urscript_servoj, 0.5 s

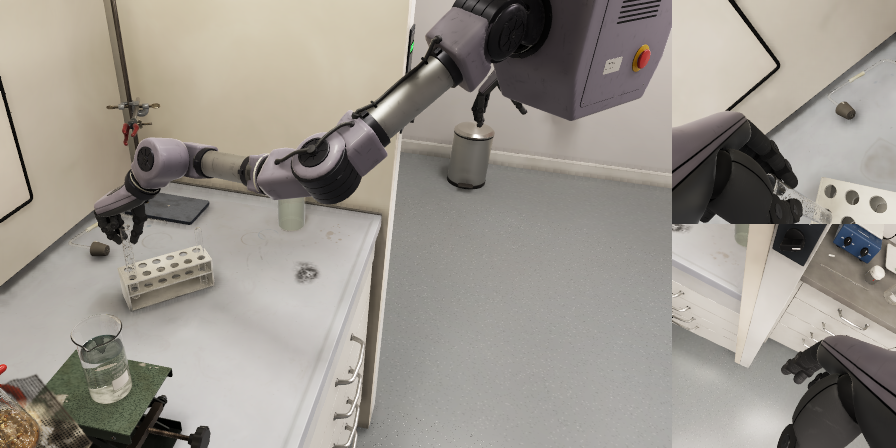R joints -52 141 140 32 -23 88, 319 -246 272, -42 -17 -89, 76 47 -45, 96, tips 15 -12 123, 26 105 124, 5 106 125, -16 106 122, -40 102 103. L joints 5 53 67 34 -47 30, 442 737 176, 0 4 -100, -77 -64 -3, 10, tips 15 -31 124, 21 -56 125, 5 -58 125, -12 -43 56, -28 -40 51. Torso joints 695. Base. Camera -573 983 822, 67 -52 -53, -59 -80 3
servoj([-0.9020, 2.4560, 2.4444, 0.5547, -0.4070, 1.5362]) # right
rq_move(0) # right
set_thumb([0.015, -0.012, 0.123]) # right
set_index([0.026, 0.105, 0.124]) # right
set_middle([0.005, 0.106, 0.125]) # right
set_ring([-0.016, 0.106, 0.122]) # right
set_little([-0.040, 0.102, 0.103]) # right
servoj([0.0923, 0.9214, 1.1626, 0.5848, -0.8157, 0.5249]) # left
rq_move(227) # left
set_thumb([0.015, -0.031, 0.124]) # left
set_index([0.021, -0.056, 0.125]) # left
set_middle([0.005, -0.058, 0.125]) # left
set_ring([-0.012, -0.043, 0.056]) # left
set_little([-0.028, -0.040, 0.051]) # left
set_torso([0.695])
set_base([0.000, 0.000, 0.0000])

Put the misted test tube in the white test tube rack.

servoj([0.1234, 0.8815, 1.1035, 0.5604, -0.7835, 0.4907]) # left
rq_move(255) # left
set_thumb([0.016, -0.044, 0.121]) # left
set_index([0.021, -0.052, 0.124]) # left
set_middle([0.005, -0.048, 0.120]) # left
set_little([-0.027, -0.039, 0.051]) # left
